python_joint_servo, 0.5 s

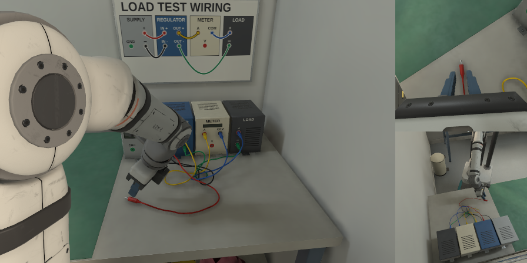R joints -6 8 117 36 56 -102, 483 154 56, 3 49 -87, 100 -6 0, 22. Torso joints 268. Base. Camera 54 -167 480, 84 30 -45, 34 -94 1
arm.servo_j([-0.104, 0.139, 2.037, 0.631, 0.977, -1.774])
arm.gripper.move(0.022)
torso.move(0.268)
base.move(0.000, 0.000, 0.000)

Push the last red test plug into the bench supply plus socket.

arm.servo_j([-0.116, 0.169, 2.043, 0.643, 0.949, -1.796])
